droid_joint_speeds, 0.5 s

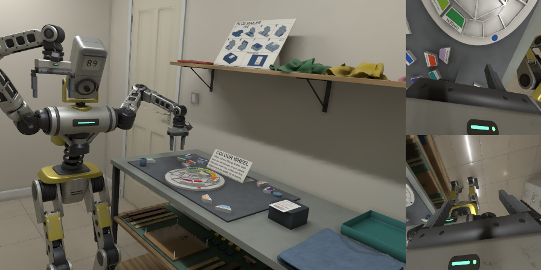R joints -8 144 54 96 -28 108 -132, 283 -190 450, 0 0 -100, 0 -100 0, 110. L joints 63 144 -76 126 -73 75 -24, 109 515 142, 0 -1 -100, -12 -99 1, 56. Torso joints 384. Base. Camera 1522 -562 598, -73 65 -20, 65 76 9

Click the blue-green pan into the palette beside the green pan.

[0.00, 0.00, 0.00, -0.01, 0.00, 0.01, 0.00, 0.00, 0.13, 0.00, -0.43, -0.77, -0.01, -0.05, -0.44, 0.49, -0.002, 0.000, 0.000, 0.000]
